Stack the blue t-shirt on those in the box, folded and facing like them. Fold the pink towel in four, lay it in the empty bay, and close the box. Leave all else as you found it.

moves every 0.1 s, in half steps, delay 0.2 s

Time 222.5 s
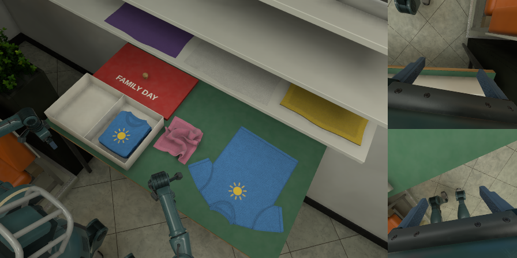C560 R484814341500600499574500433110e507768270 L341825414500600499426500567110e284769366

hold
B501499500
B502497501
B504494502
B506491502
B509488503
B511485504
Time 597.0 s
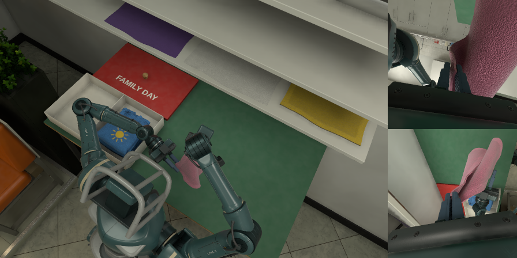C560 R521731370511585551454550427003e551722287 L503789364570525433569500572012e396777430

hold
L500500500500500500488
hold
hold
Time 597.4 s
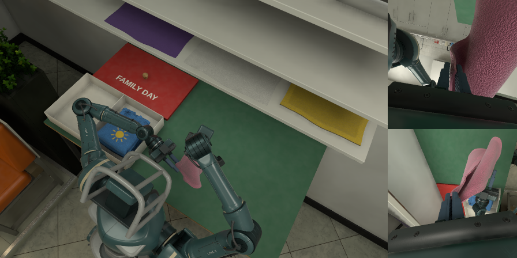C560 R521730370511585551454550427003e551722287 L503789364570525433569500572012e396777430

hold
hold
hold
hold
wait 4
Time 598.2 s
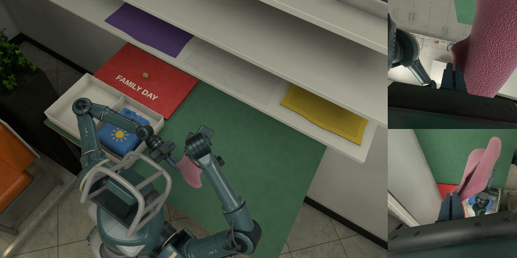C560 R521731370511585551454550427003e551722287 L503789364570525433569500572003e396777430

hold
hold
hold
hold
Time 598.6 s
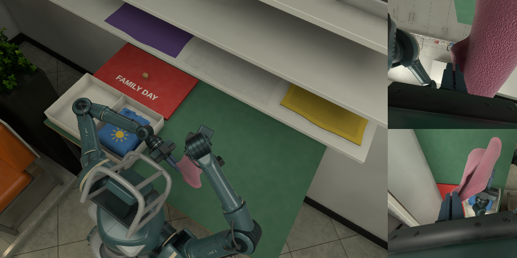C560 R521731370511585551454550427003e551722287 L503789364570525433569500572003e396777430

hold
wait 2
R503504497499500501500 L490502507503498503500
R504508493496498504500 L480502517507496510500
R506512489493498504500 L468500525512496516500
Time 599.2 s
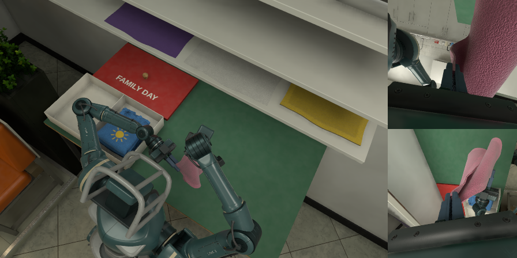C560 R521731370511585551454550427003e551722287 L503789364570525433569500572003e396777430

R509514486491500505500 L460498530518496522500
R509518486491500508500 L457496533519496523500
R510520485491500508500 L457494533519494523500
R510520485490500507500 L461492532519494523500
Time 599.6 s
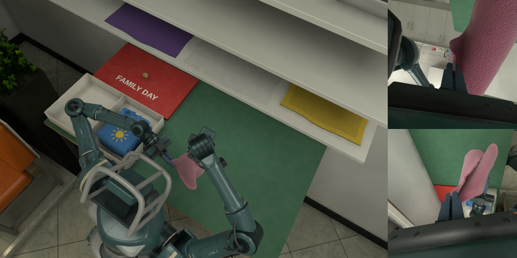C560 R522733368508588547453545424003e553723287 L497789369569537437567501574003e388774427

R510520485490500507500 L463488530519494523500
R509520486491498508500 L463482530519494523500
R509522486490498510500 L464476529519494523500
R510524485489500508500 L467472526519494523500
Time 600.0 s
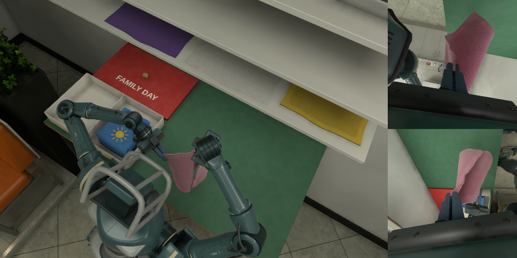C560 R524737365502591541450537422003e556726286 L488787376563557447564501577003e382771423

R510526485490500507500 L470472523519494523500
R510526485491500508500 L473470524519494523500
R510526485491500508500 L476468524519496523500e518456496
R510528485490498507500 L480466519518496522500e521454496
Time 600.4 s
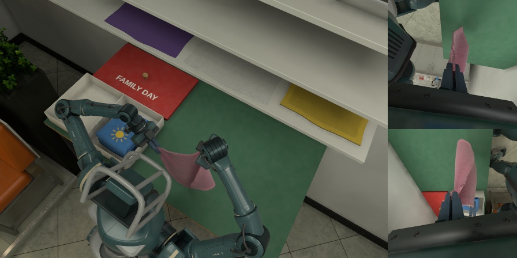C560 R526742361497594535449528419002e559729285 L481782382554574459560501580003e383766422

R509528486489498508500 L481462518518494522500
R509530486490500510500 L487462512519494523500
R510532485491500508500 L494460508519494523500
R512532486491500508500 L499458504519494523500
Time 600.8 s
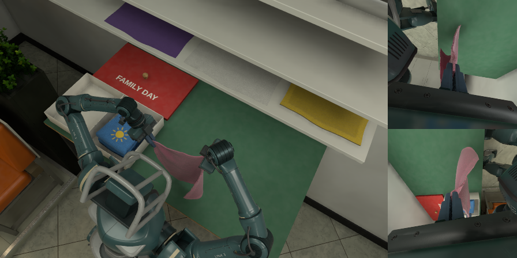C560 R528748358491596528448520417002e563733284 L476774386542586472557499582003e387757422

R509530486490500507500e510514490 L500458506518494522500
R507528487490498507500e510514490 L500462506517494520500
R506524489493498507500e510514493 L500466506514494517500
R506518492496500504500 L503476503511496512500
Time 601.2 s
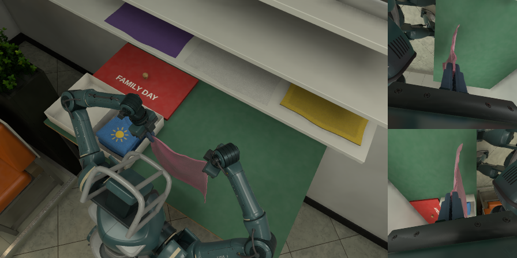C560 R530755355485596522447511416002e566737282 L475765388527595486554497584003e397745420

R504512496497500503500 L503484503507498507500
R501506499
hold
L500500500
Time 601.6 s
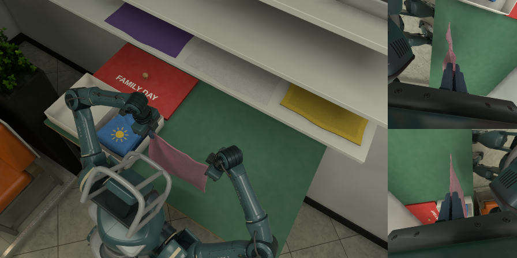C560 R532759353482597518447506415002e568739281 L475760389518598495553495585003e403739417

hold
hold
hold
hold
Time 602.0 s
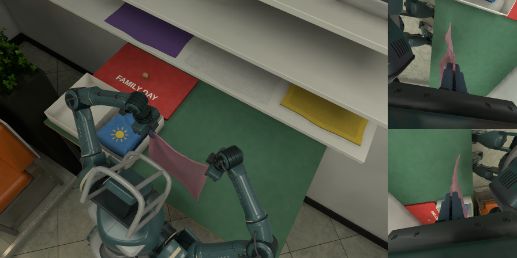C560 R532759353481597518447506415002e568739281 L475759389517598495553495585003e403738417

hold
hold
hold
hold
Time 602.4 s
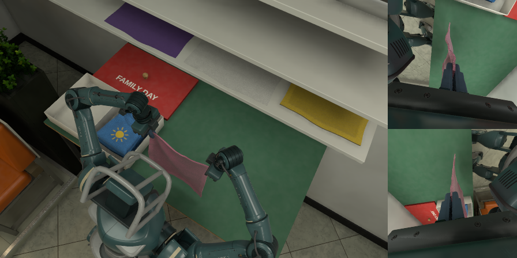C560 R532759353482597518447506415002e568739281 L475759389517598495553495585003e403738417

hold
hold
hold
hold
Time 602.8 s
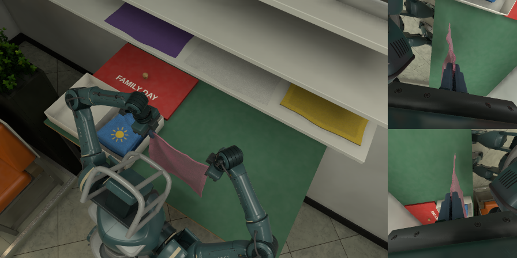C560 R532759353482597518447506415002e568739281 L475759389517598495553495585003e403738417

hold
hold
hold
R500514500499500496500 L499512501504498501500
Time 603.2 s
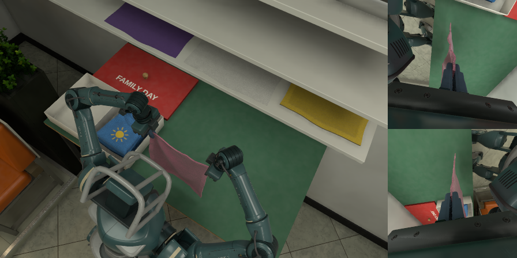C560 R532759353482597518447506415002e568739281 L475759389517598495553495585003e403738417

R503530500499502493500 L499528504508498503500e496500499
R506546506500502489500 L500546508513498504500e493504501
R511556512503500486500 L503556514514500503500e494510506
R515556521507500487500 L511556526513500499500e497516511
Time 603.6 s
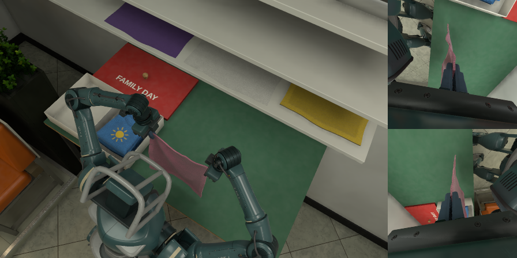C560 R532762353484597518447507415002e568740280 L475762389516599497552494585003e403738417

R519552531510500493500 L519552534511500495500e497520514
R522548537509500495500 L522550537509500495500e500520514
R526548539507500496500 L523548539507500496500
R525546540506500497500 L525546540507500496500
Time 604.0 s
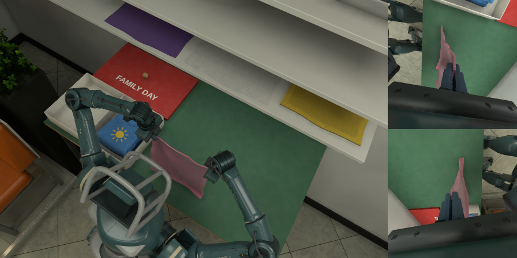C560 R535774358492597522448515416002e571743280 L477774394517598507552486584003e402741419

R526544542506502497500 L525544540507500496500
R526542542504500496500 L525542540
R526542542504500496500 L526542542504498496500
R526542542506500497500 L526542542504500496500
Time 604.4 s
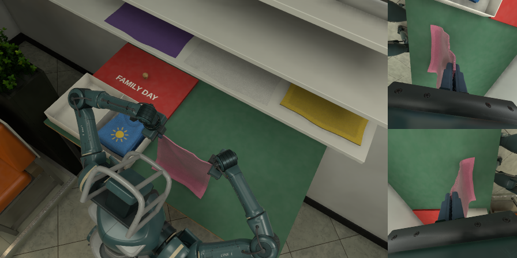C560 R540784366495596526448520417002e573747284 L482784402519598511552480583003e403746422

R526540542506500497500e502512520 L526540542506500497500e507514507
R525540543506500497500 L525540543506500497500e510512507
R526540542 L526540542e510516510
R525540540500500500500 L525542540e514520512
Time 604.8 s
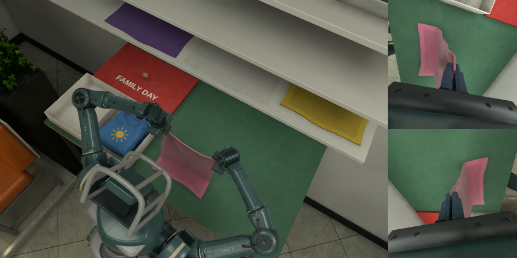C560 R546793375497596529449523417002e574750289 L488793411521597514551477583003e405750425

R525542540496500501500 L525542540499500501500e518518510
R525542540496500501500 L525542540496500501500e521518510
R526542542497500503500 L525544540494500503500e524518510
R526542542497502503500 L525542540e525516509
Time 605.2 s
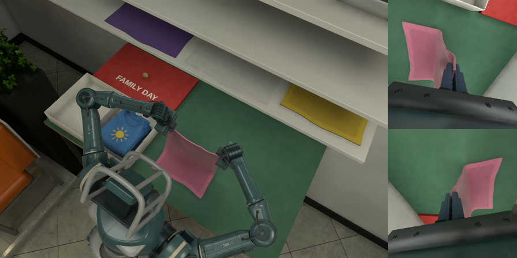C560 R551802384497596529449523417002e574754296 L493802420521597515551477583003e408754427

R525542540496502504500 L525542540497500503500
R525542540494500503500 L525542540494500503500
R525542540494500503500 L525542540494498503500
R523542539493500504500 L525542540491498505500
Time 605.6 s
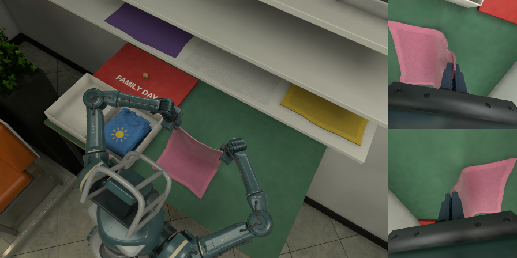C560 R556812393494597526448519417002e574759304 L498811429519598511552481583003e414758429

R523540536490500507500 L523540536490500507500
R521536533490500507500 L521536533490500507500
R516530529490500507500 L518530527491500505500
R514520520493500504500 L512520521493500504500
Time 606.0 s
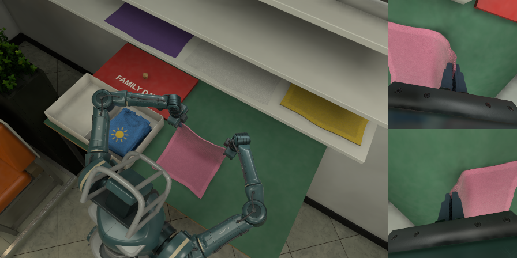C560 R562820401491598520447512416002e571765315 L504820437515599504552489585003e421762431

R510514513496500501500 L508514514494500503500
R504508507
R500502503499500501500
hold
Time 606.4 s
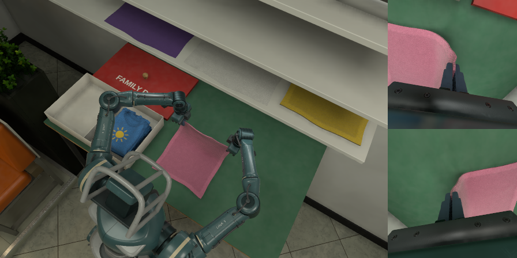C560 R565825406488598514447506415002e567769322 L507825442511599499552495585003e426766432

L500500500
hold
hold
hold
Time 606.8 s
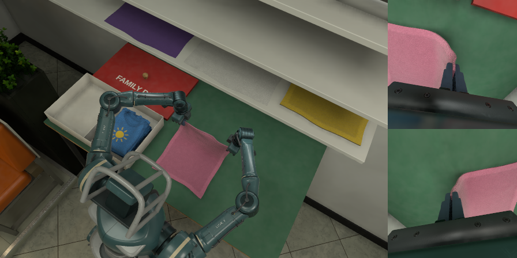C560 R565826406487598514447505415002e567770323 L507826442511599499552495585003e427766432

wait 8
R493494493499500499500 L493496493
R483490486500500497500 L483490486500500503500e486486497
R474484475500500494500 L472484477501500504500
R468482467500500494500 L468480470503500506500
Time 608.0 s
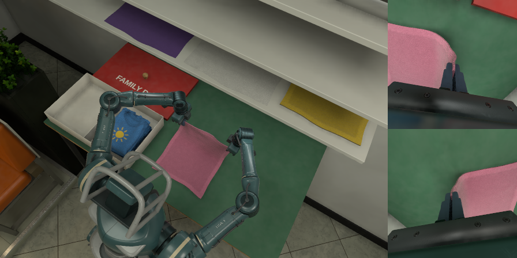C560 R564825406488598514447505415002e567769323 L506826442511599499552495585003e426766432

R465482461500500494500 L465482464504500504500
R467484460503500497500 L467484463
R465486458506500497500 L465486461503500503500
R465488458506500497500e512478461 L465488458504500501500e470486495
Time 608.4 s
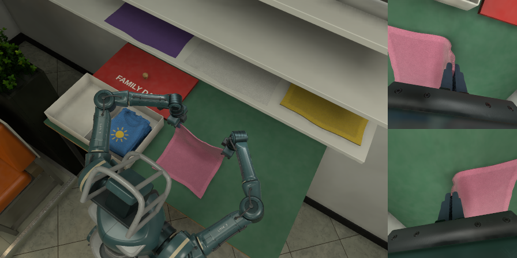C560 R558822399492599515447508415002e570765316 L500822436508600501552494585003e421762431

R467492460504500496500 L467492457504500501500e472486494
R467498460504500496500 L467498460504498501500
R467506460506500497500 L468506458
R468512458506500497500 L470512457503500503500
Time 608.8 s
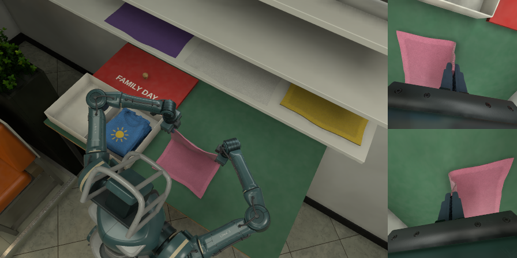C560 R551819390495598519448513416002e573760307 L493819427508600505553492585003e414760430

R471520458506500497500 L471518458
R474524461506500497500 L472524463503500500500
R474528464504500496500 L474528461503500500500
R474528464504500496500e506498480 L474528461504500501500e494500500
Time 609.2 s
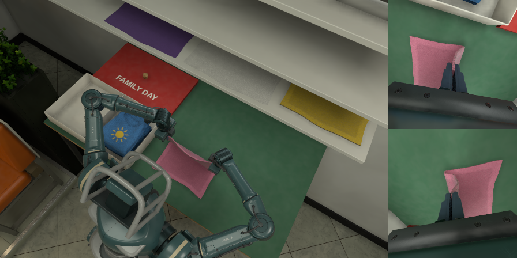C560 R544822381497597523448518417002e575760300 L486822418506600508552490585003e410760430

R477532464506500497500e505500482 L475532463e501500499
R478536466506500497500 L478534466501500501500
R478540468 L479540467501500501500
R481540471503500497500 L479542470503500503500
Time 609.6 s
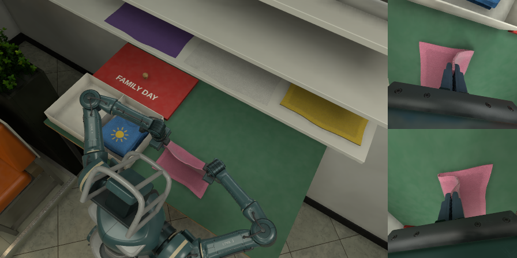C560 R538828373500596527448523417002e577760295 L480828410506599510552488584003e408761430

R484542474503500497500 L482542473
R484546474504500499500 L484544474501498501500
R483548477506500497500 L484546474501498501500
R485548479 L486546477503500503500
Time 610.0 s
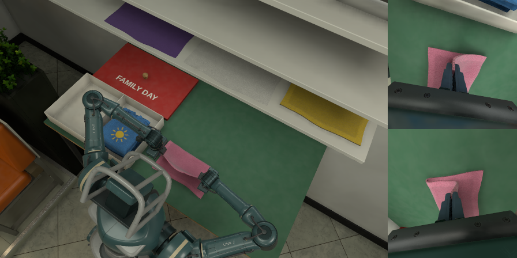C560 R534837367501596529449526418002e578763294 L476837403505599512552487584003e410764431

R488542481503500497500 L488542481e525510503
R492536486503500497500 L492538486
R495526491503500497500e501512507 L495526491
R496518496e501508504 L496518493
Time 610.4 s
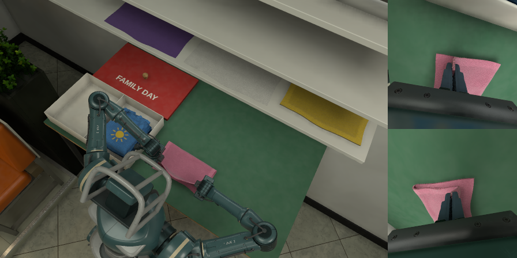C560 R531847362503595532449529419002e579769294 L473846398503599514552487584003e414767432

R497510497e501504501 L497508497
Re501502499 L499504499501500501500
L500500500
hold
